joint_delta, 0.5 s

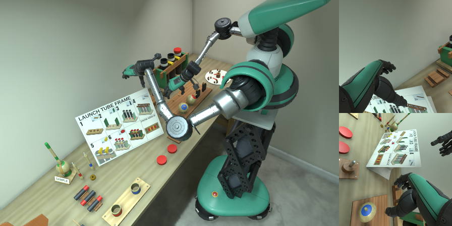R joints 87 21 -105 108 -137 64 -128, 428 62 199, 20 -24 -95, 70 71 -4, 70, tips 15 4 124, 21 89 126, 4 89 126, -13 90 122, -27 92 108. L joints 52 47 -37 101 52 -68 27, 581 202 351, 19 -16 -97, -96 19 -22, 93, tips 15 7 124, 21 -100 125, 4 -101 125, -12 -101 122, -28 -101 104. Torso joints 435. Base. Camera -113 938 1057, 40 -59 -70, -86 -51 -6

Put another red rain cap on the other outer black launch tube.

R500511499510497497502501t500500500i500500500m500500500r500500500l500500500 L504495496504493494506500t500500500i500499500m500499500r500500500l500500500 B497556576
